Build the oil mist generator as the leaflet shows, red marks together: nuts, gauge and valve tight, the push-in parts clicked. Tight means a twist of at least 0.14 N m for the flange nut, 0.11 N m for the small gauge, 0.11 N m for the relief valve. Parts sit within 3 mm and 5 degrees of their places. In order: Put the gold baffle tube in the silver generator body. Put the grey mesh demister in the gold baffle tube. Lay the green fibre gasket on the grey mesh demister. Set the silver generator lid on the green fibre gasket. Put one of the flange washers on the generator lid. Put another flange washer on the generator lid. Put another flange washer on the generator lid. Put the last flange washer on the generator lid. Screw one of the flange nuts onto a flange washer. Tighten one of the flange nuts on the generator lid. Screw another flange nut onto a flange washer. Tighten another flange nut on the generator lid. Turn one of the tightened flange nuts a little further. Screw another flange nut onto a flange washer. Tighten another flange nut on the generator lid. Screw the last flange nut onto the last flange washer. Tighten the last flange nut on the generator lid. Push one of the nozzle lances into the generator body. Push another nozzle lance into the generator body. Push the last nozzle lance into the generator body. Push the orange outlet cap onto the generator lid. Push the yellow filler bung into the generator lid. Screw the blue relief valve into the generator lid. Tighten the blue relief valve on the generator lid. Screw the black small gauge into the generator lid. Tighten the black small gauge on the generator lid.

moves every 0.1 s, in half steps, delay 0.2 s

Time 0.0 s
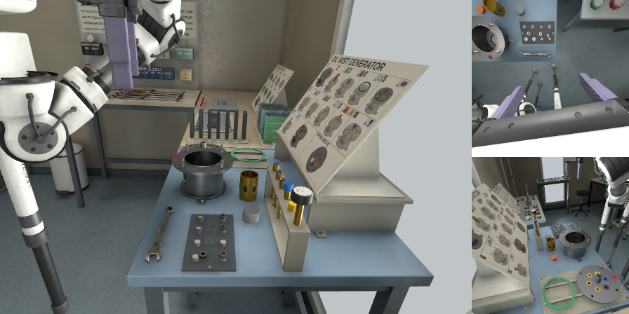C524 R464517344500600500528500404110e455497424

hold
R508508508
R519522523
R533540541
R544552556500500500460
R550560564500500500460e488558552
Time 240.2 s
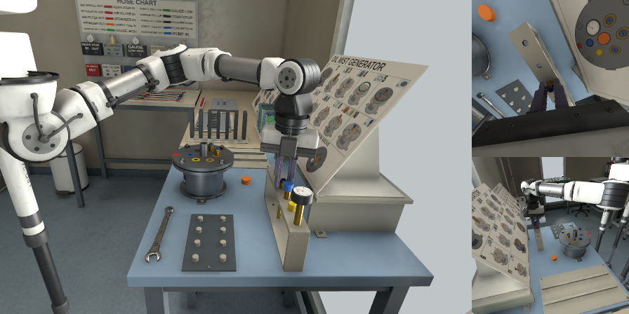C524 R529575380500600500598500479014e460519436

R500420498
R500412500
R498416502
R488442508
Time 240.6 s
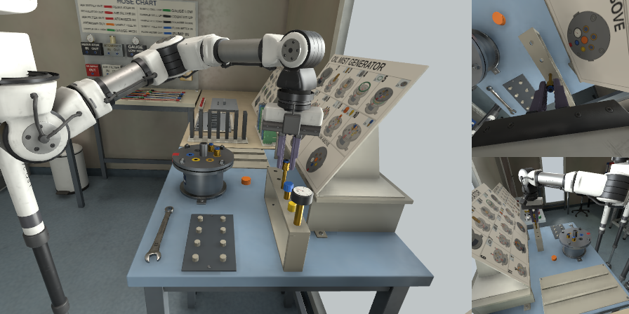C524 R529561380501600500598499479014e459514434

R473472515
R455488528e467508533
R437490542e454518546
R424488549e438514552
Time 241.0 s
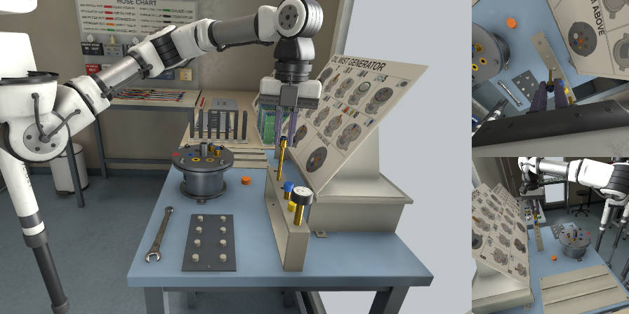C524 R525551382501600500598499479014e456509433

R418488553
R416488553
R416488553
R418486553
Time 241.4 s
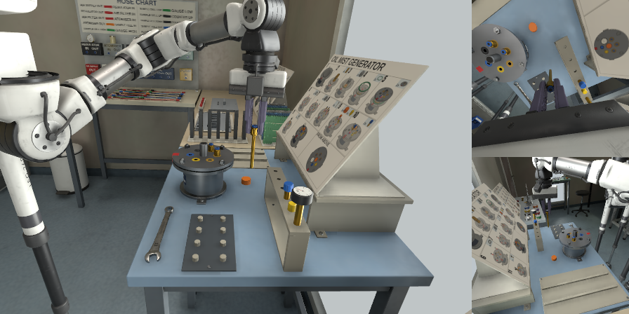C524 R509548392501600500598499479014e443512444

R418488553500498502500e407494527
R428494546e415496521
R443500536500500502500e433504516
R465514523
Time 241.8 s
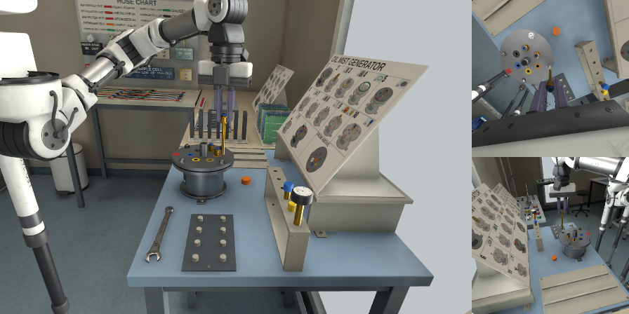C524 R492546403501600500598499480014e424512452

R484524511
R496518502
R500506500
hold
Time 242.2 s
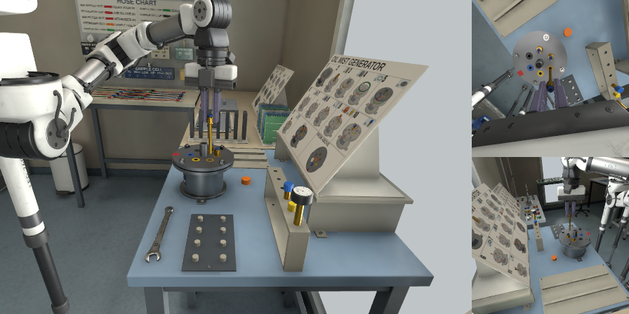C524 R486549407500600500598500480014e414514455

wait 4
R500510500
R500520500
R500524500
R500520500
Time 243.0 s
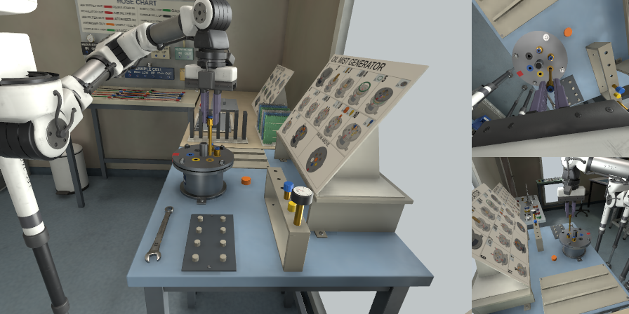C524 R486550407500600500598500480014e414515455

hold
R500504500
hold
hold
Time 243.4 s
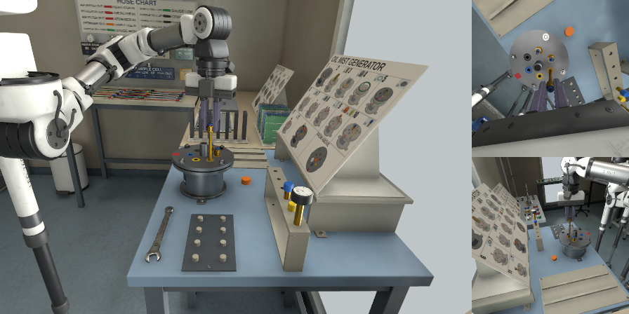C524 R486554407500600500598500480014e414517456

R500518500
R500538500
R500554500
R500558500
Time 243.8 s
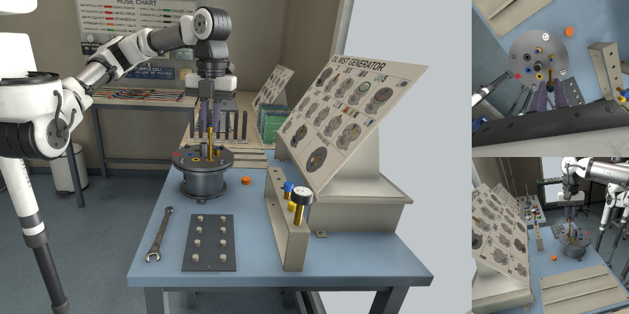C524 R486555407500600500598500480014e414518456

R498558500
R500554500
R500542500
R500532500
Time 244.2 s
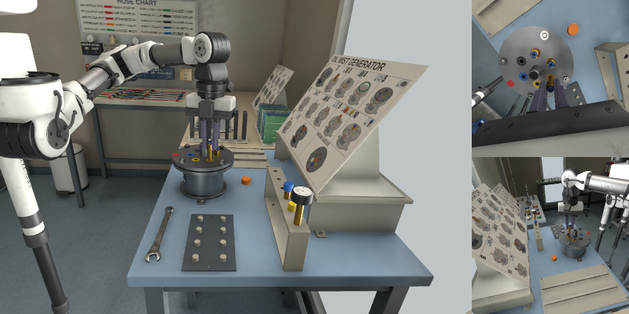C524 R486567407500600500598500480014e414523458

R500526500
R500528498
R500530498
hold
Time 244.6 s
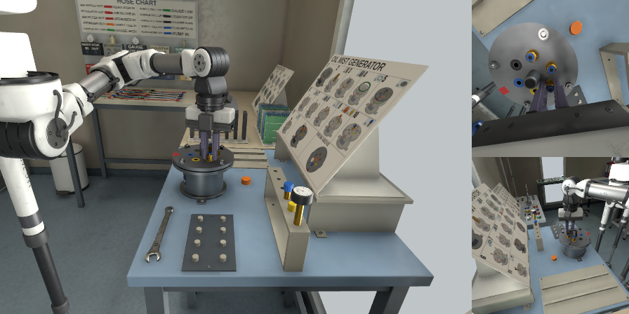C524 R486573407501600500598499480014e414526459

hold
R500514498
R500502498500500502510
R500500498500500502507
hold
